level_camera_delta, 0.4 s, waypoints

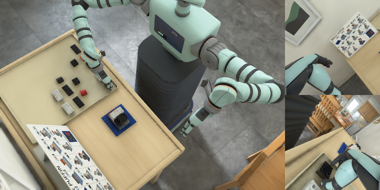R -88 1443 777, 0 100 0, 68 0 -74, 27, tips 13 12 104, 13 67 106, 5 36 63. L 260 1071 418, 0 100 0, 72 0 69, 81, tips 13 10 103, 18 -89 104, 3 -90 105. Base. Camera 2324, 6 89 45, 100 -7 0

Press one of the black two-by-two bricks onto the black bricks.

R499507500500500500490t500506500i500491500m500500499 L500500500 B500500500
